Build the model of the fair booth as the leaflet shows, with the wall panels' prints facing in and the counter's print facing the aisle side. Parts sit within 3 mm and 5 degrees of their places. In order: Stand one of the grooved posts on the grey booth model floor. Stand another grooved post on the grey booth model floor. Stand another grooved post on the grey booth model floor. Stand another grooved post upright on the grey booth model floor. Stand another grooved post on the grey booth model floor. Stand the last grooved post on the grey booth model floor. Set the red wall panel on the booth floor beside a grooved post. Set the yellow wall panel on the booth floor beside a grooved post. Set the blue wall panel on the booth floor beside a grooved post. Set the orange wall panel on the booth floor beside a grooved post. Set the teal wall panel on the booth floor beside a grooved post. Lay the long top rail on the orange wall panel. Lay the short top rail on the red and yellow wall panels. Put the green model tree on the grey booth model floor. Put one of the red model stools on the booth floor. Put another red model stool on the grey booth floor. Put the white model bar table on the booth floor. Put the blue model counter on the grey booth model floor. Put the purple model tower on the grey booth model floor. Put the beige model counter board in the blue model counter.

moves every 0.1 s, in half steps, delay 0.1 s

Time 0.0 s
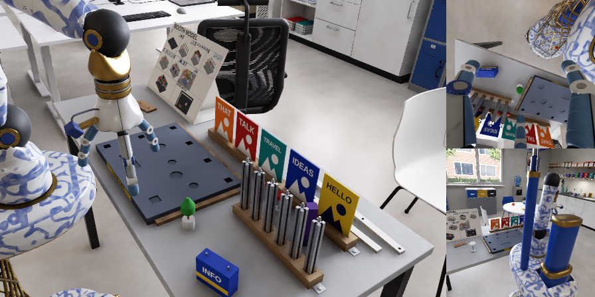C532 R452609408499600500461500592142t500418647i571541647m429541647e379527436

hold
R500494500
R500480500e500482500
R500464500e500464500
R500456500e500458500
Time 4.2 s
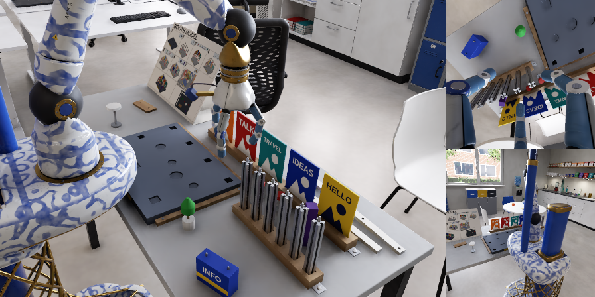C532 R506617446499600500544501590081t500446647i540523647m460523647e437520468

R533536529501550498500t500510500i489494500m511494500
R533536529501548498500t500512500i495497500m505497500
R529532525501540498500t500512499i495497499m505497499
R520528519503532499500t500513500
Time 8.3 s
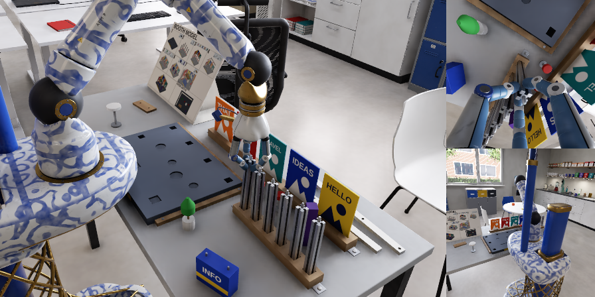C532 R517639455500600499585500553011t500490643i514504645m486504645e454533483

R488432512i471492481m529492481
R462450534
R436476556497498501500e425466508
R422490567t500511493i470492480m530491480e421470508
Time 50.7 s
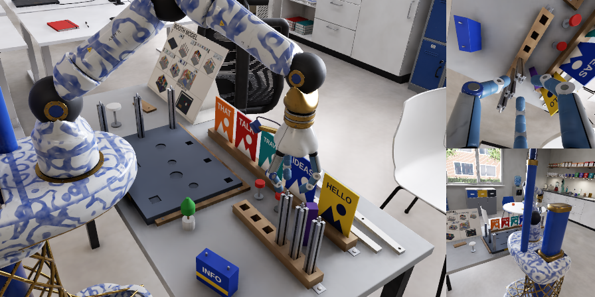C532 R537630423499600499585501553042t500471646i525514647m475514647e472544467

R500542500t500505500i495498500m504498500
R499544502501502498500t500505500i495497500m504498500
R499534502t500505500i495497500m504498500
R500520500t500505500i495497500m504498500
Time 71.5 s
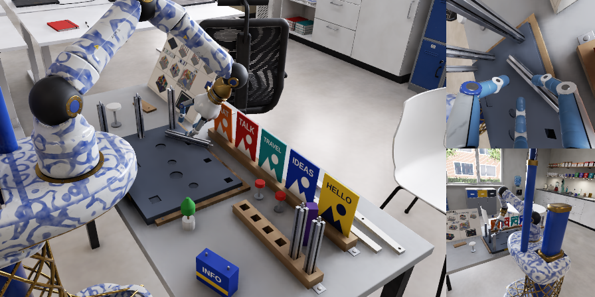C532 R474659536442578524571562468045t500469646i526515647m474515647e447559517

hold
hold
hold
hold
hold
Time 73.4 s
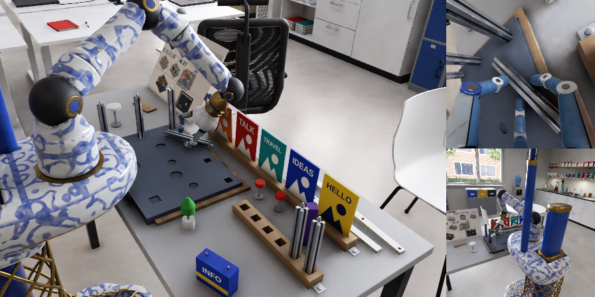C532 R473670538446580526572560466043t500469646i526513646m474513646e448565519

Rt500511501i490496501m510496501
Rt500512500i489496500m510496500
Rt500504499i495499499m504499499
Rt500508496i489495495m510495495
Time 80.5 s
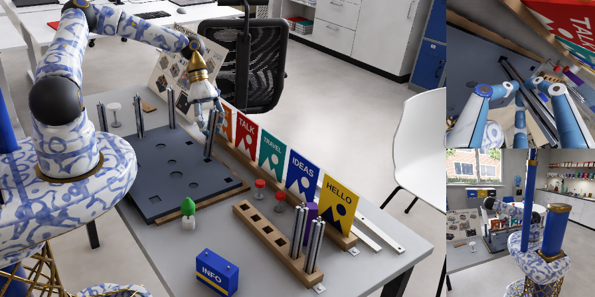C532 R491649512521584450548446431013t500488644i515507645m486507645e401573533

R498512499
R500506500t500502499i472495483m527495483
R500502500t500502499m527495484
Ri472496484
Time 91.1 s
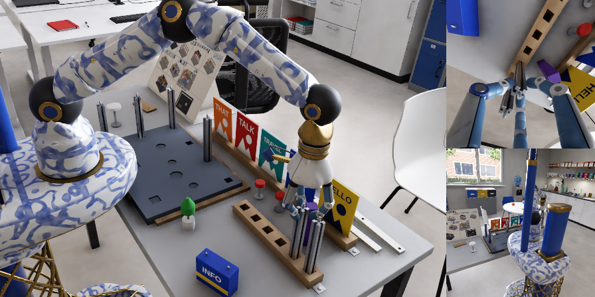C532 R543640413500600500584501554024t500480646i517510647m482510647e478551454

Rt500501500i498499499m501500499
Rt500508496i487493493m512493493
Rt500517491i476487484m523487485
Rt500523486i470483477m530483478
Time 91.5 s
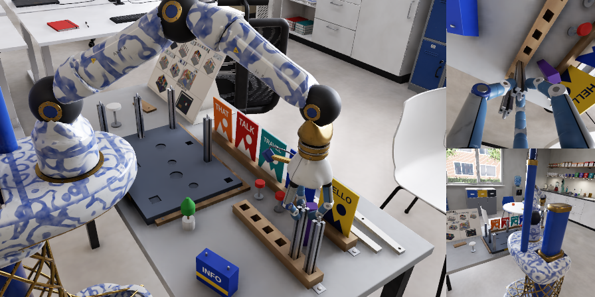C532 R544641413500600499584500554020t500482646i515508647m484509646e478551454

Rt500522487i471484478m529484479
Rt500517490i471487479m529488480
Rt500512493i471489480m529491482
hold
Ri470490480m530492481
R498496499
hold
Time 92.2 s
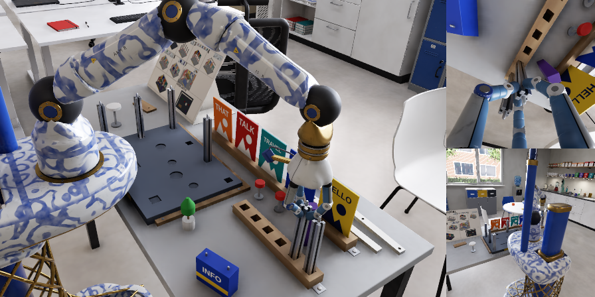C532 R544641413500600500584500554011t500490643i514504645m485504644e479551454

R500498500i470491480m530493481
hold
hold
R500482500t500511494m530494481
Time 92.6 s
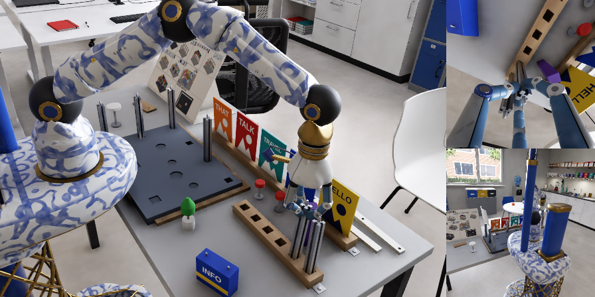C532 R544641413500600500584500554011t500490643i514505645m485504644e478551454

R500462500
R498442499
R497430503
R486430524497500501500t500509495i469492479m531494481
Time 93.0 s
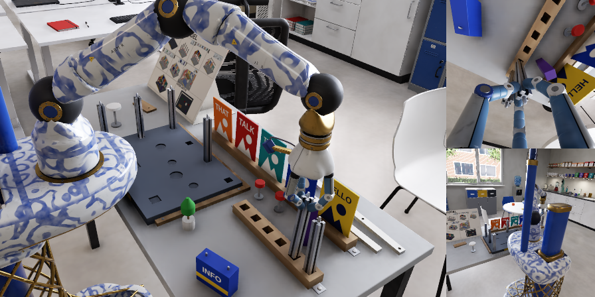C532 R543633413500600499584500554011t500490643i514505645m485505645e476548454

R474436548
R463448569
R456460579t500508495
R452466586497500501500
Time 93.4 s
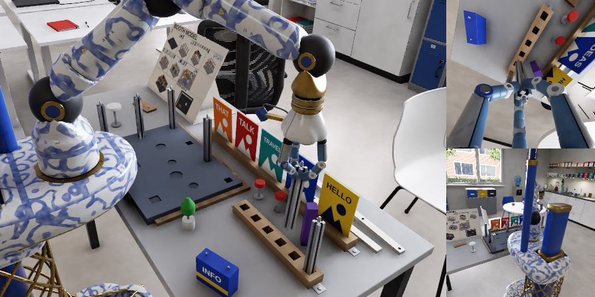C532 R538619422500600498584501554011t500490643i514505645m485505645e468539460

R451466588t500508496i468492479m532495480
R451464588t500507496e435462538
R451466588499500502500
R451466588497500501500i468493478m532495480
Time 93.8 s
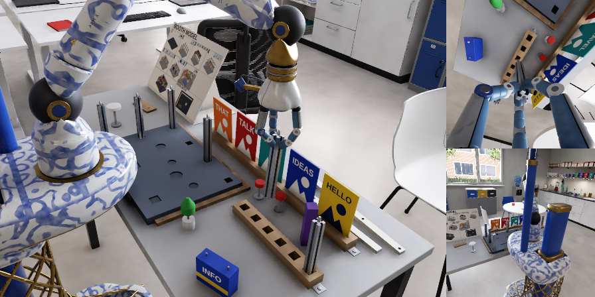C532 R528612441501600497584501554011t500490643i514505645m485505645e453528469

R451466588t500506497
R452466586499500502500
R453466589499500502500i467493478m532496480
R453466589497500501500
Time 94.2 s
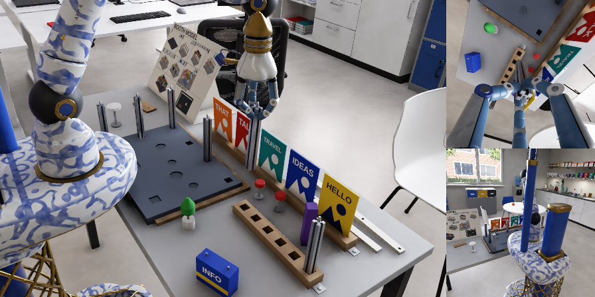C532 R517605460501600495584502554011t500490643i514505645m485505645e438521472

R451466588t500505498
R451466588499500502500
R451468588499500502500i467494478m533496480
R452468586m533496479
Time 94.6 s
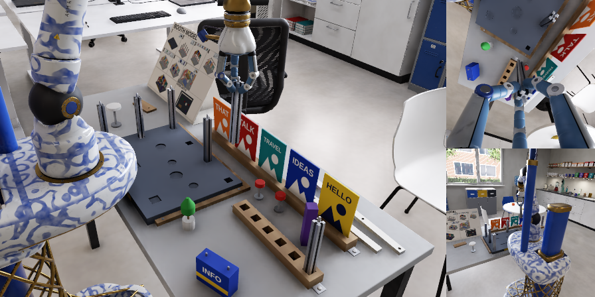C532 R507597479501600493585502553011t500490643i514505645m485505645e427518470

R452466584499500502500t500504497i466494477
R452468586497500501500t500504498
R453472589i466494477
R452484590t500503498e485504526
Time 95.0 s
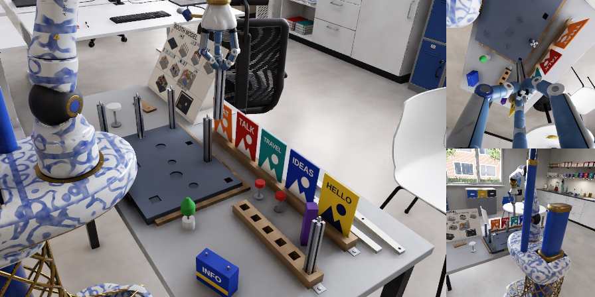C532 R496590498502600492585503553011t500490643i514505645m486506645e422516470

R451498588499500502500i466495477e489506532
R452516584497498501500
R459534574
R467560560500500500500t500503499
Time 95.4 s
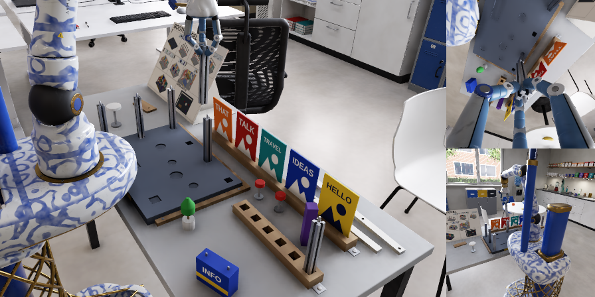C532 R486590517502599490584504554011t500490643i514505645m486506645e419518476

R473582549
R478588543
R477588540500500500500
R477590540
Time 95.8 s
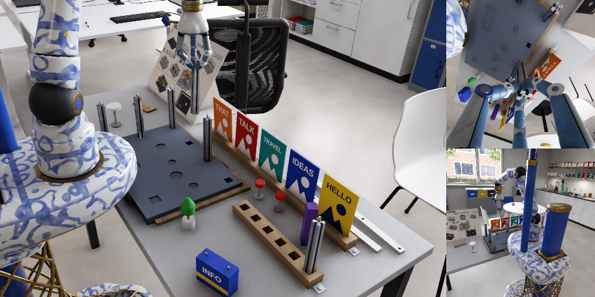C532 R479606529502599489584504553011t500490643i514505645m486506645e420521485

R478586538
R483574530e497524544
R487558521e498520536
R494536510
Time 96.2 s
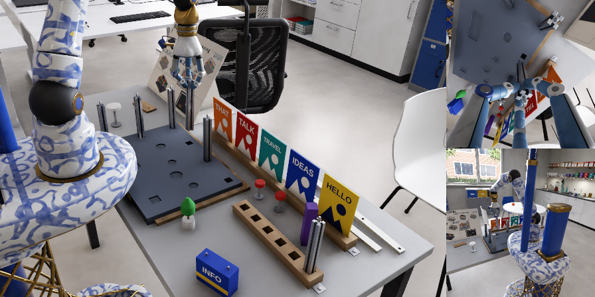C532 R475625538502599488584505554011t500490643i514505645m486506645e420526496

R498518504
R500506500
hold
hold
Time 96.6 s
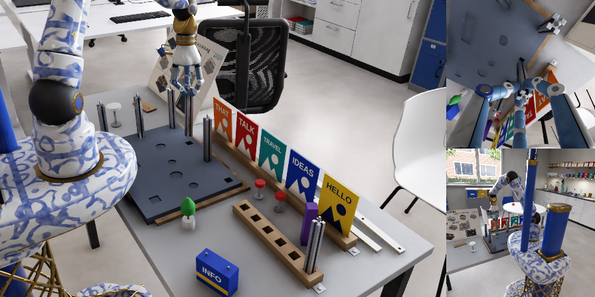C532 R474630539502599489584504554011t500490643i514505645m486506645e420528499

hold
hold
R500516500t500502499
R502532501498502499500
R502530501
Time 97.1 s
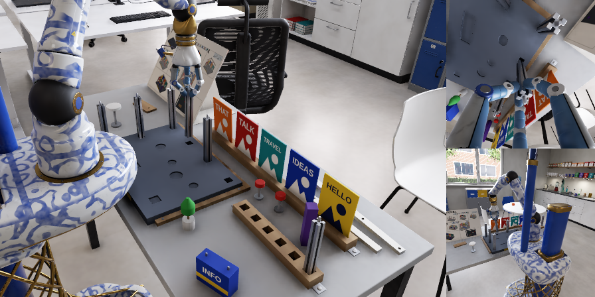C532 R474632539502599489584504554011t500490643i514505645m486506645e420528499

R500518500
R501510498
R500506500
hold
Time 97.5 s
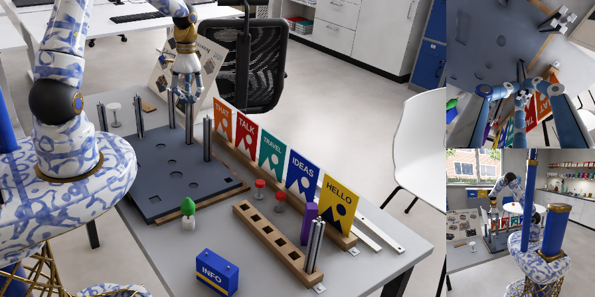C532 R474637539502599488585505553011t500490643i514505645m486506645e421530502

hold
hold
R500502500
R499504502502500501500
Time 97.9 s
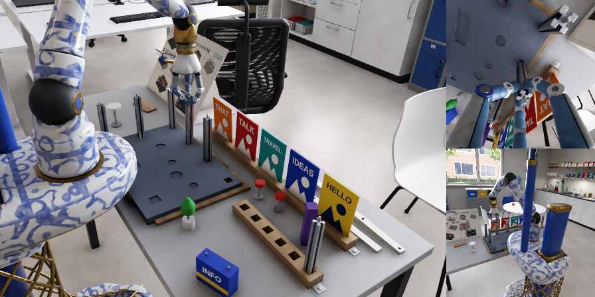C532 R474637540502599488585504553011t500490643i514505645m486506645e421530502

R501502503
R503502503i465494476
R502502505
R500502504
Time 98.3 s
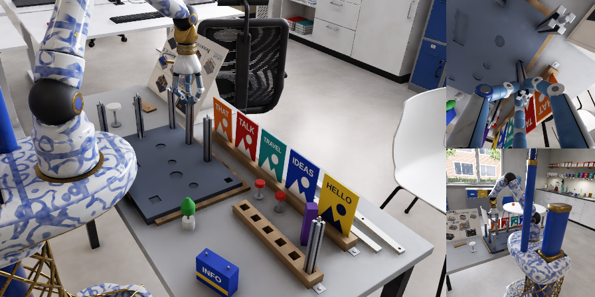C532 R474637540502599489585504553011t500490643i514505645m485505645e422531502

hold
R499504502
R500506500m533495478
R499508497502500501500
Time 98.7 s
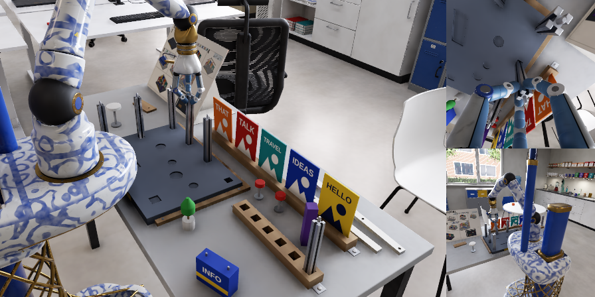C532 R474638541502599489585504553011t500490643i514505645m485505645e422531503

R497508486507500499500
R495510476514500497500m533495479
R493512469518500499500t500501499
R495514470516500498500
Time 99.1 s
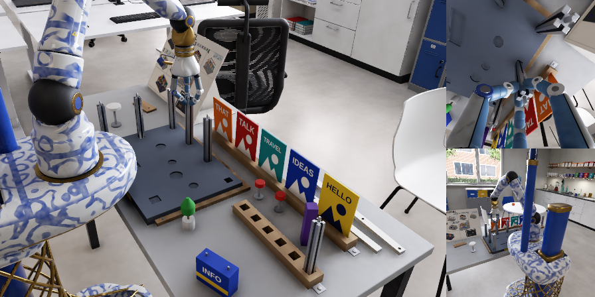C532 R473638538504600496584499553011t500489643i514505645m485505644e421528499

R497514481510500498500t500515491i472487481m527488483
hold
R500514500499500502500
Rt500514491i472489481
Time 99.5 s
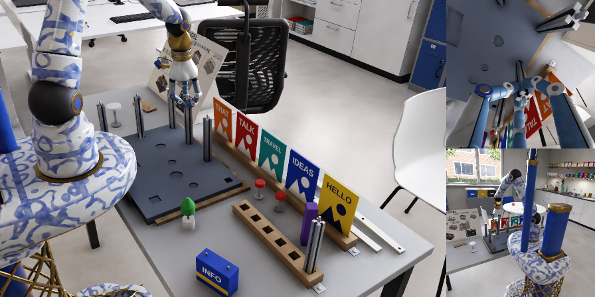C532 R473638535506600503584494553011t500490643i514503644m486504644e421525493

R501512498
R501506498
R500502500
R500498500500500500500
R499494502
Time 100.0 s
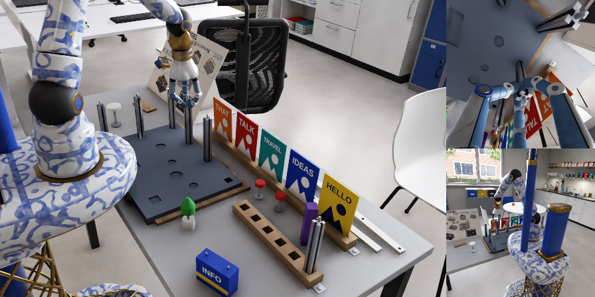C532 R473638535505600503584494553011t500490643i514503644m486504644e421525493

R502494510494500500500
R504496517488500502500
R504500521485502505500
R507500520485502505500
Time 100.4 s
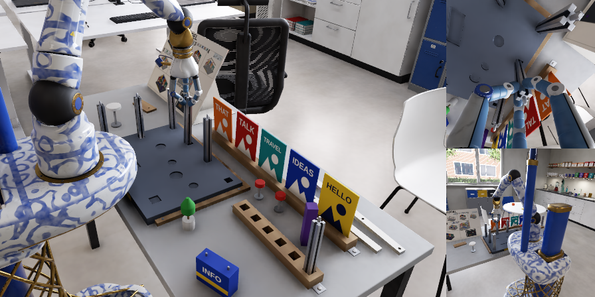C532 R473637537505600498585497553011t500490643i514503644m485504644e421526496

R507500520488502504500
R503500519488502504500i471489481m528490482
R502500512
hold
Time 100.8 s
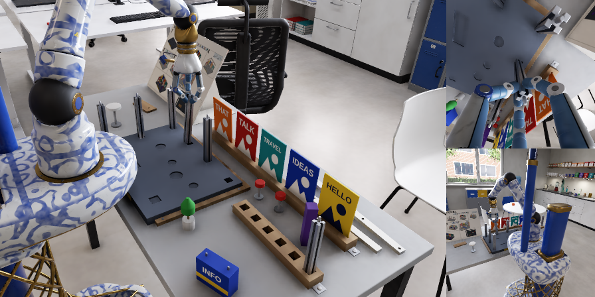C532 R474637541501599487585505552011t500490643i514503644m485504644e422531503

R501500498500500500500
hold
hold
hold
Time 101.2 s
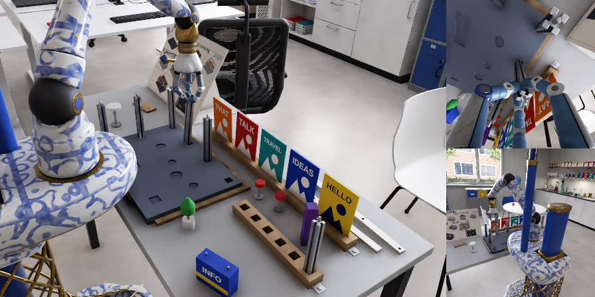C532 R475637542501599486585506552011t500490643i514504645m486504644e422532504

R500498500502498496500
R500498500502494494500
R499500497502496496500
hold
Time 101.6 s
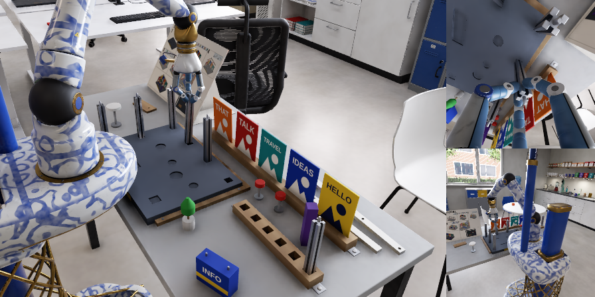C532 R475637542504599487584504554011t500490643i514504645m486504644e421531503

hold
hold
R500500500501500498500
R500502500
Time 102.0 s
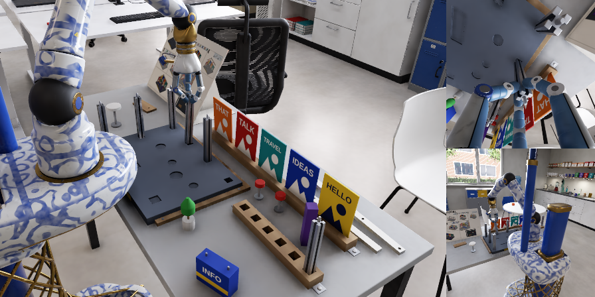C532 R475637541504599488584503554011t500490643i514504645m486504644e421531503

R500502500
hold
R501500503t500513492i471490480m528491481
R502500505
